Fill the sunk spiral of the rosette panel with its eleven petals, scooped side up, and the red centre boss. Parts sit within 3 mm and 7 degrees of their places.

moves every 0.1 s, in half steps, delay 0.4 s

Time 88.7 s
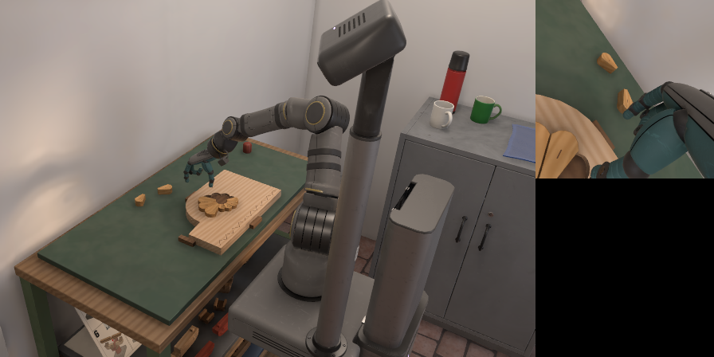C532 R467713583500600499406501533042t513502604i512577606m505537562e545632532

R444506575502550499500e434542525
R446510574502548499500e436552529
R451512571502546499500e441558530
R456512563503542501500e447560529
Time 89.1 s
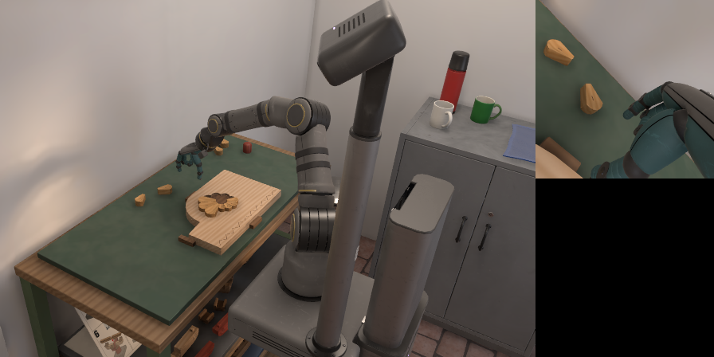C532 R459713594500600499417500556042t513502604i512577606m505537562e535636535

R467510550503534501500
R476508535501524502500
R487504521
hold
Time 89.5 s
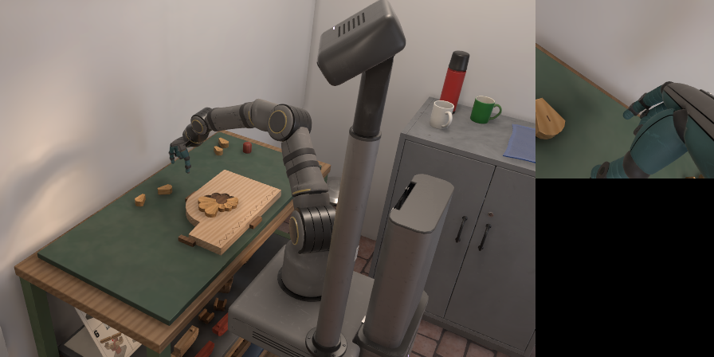C532 R451714605500600499434501575042t513502604i512577606m505537562e525644539

hold
hold
R500500500
hold
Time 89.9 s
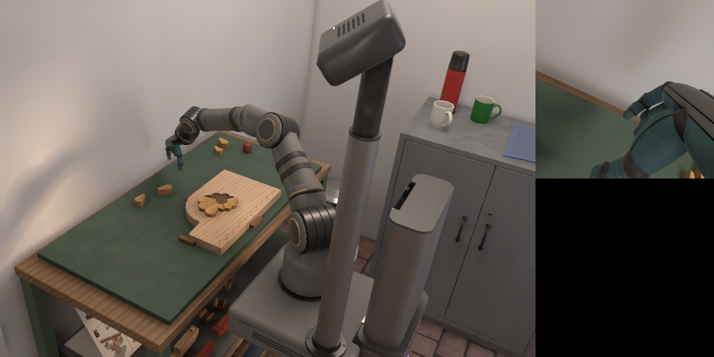C532 R447715611500600500444500583042t513502604i512577606m505537562e521649541

hold
B500494500
B500483500
B500470500
B500458500
B500448500
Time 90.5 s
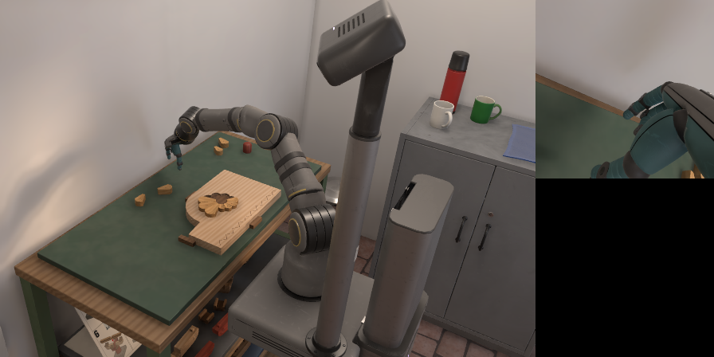C532 R447715611500600500444500583042t513502604i512577606m505537562e522649542

B500441500
B500437500
B500434500
B500433500
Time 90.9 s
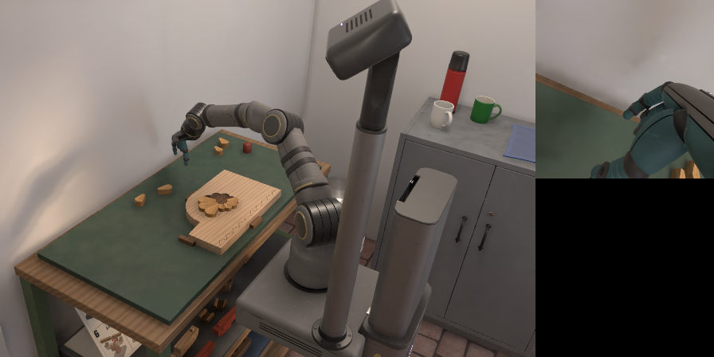C532 R455715626500600500444500583042t513502604i512577606m505537562e530649556

B500436501
B500441501
B500449500
B500458500
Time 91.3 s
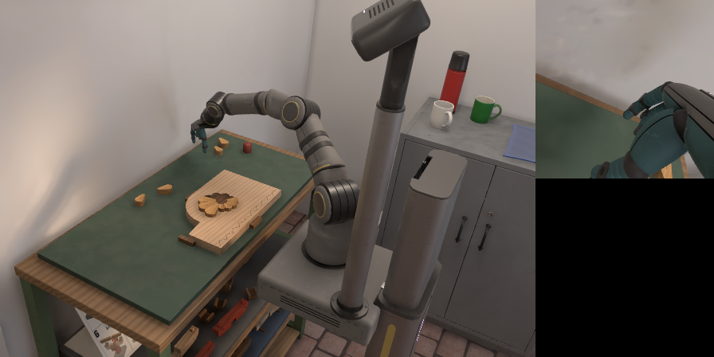C532 R467715646500600500444500583042t513502604i512577606m505537562e544649580

B500469500
B500481500
hold
hold
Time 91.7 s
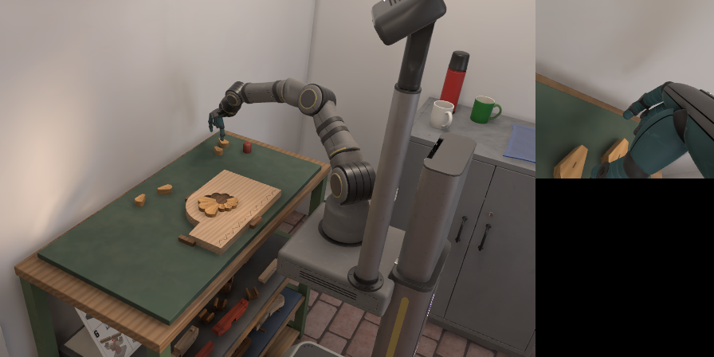C532 R479715667500600500444500583042t513502604i512577606m505537562e555649599

hold
hold
hold
hold
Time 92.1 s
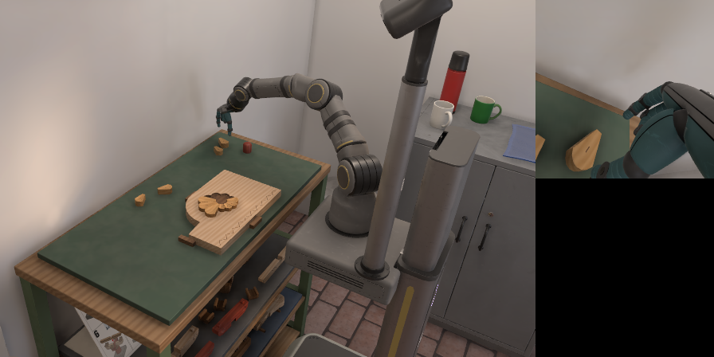C532 R482715673500600500444500583042t513502604i512577606m505537562e557649603

hold
R501512497
R500524496e505508509
R500536493e507514512
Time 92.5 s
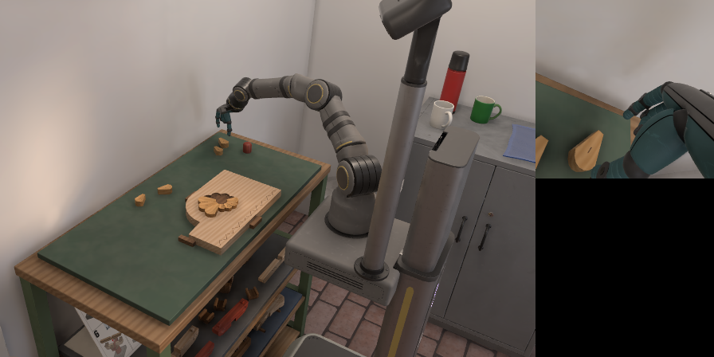C532 R482715673500600500444500583042t513502604i512577606m505537562e557649603

R499540491e509516516
R499540494e509520516
R500540496t500503500i500499500e507522517
R499534498t500505500i500497500e506520515
R500526500e504518511
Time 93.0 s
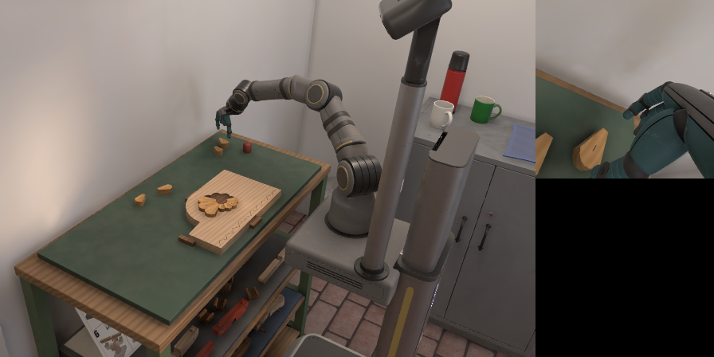C532 R482719672500600500444500583042t513502604i512577606m505537562e558651604

Rt500504500i500497500e505512509
R500508500t500504500i500497500
Ri500497500
Rt500503500i500497500e509508507
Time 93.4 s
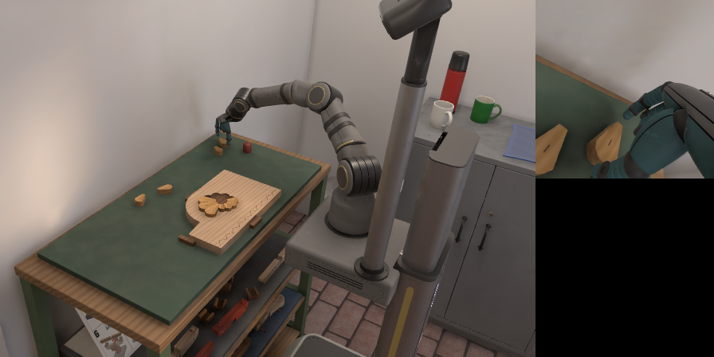C532 R482725671500600500444500583038t513505604i512575606m505537562e559654606

Rt500504500i500496500
Rt500504500
Rt500499500i500500499
Rt501503500i501496500
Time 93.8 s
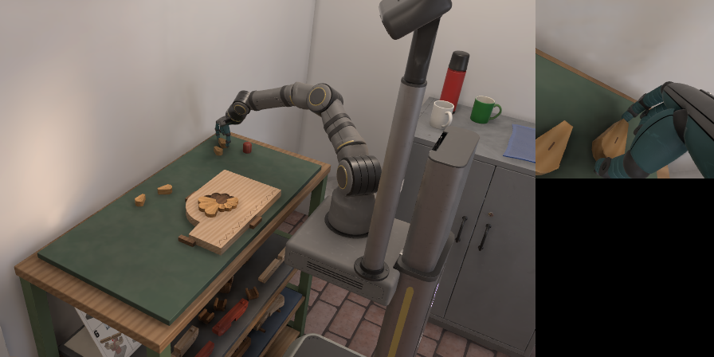C532 R482726671500600500444500583032t512509604i513571606m505537562e559655607

Rt501508499i501492499m500500497
Rt501511499i501490500
R500498500
R500490500t500510499i500490499m500500497
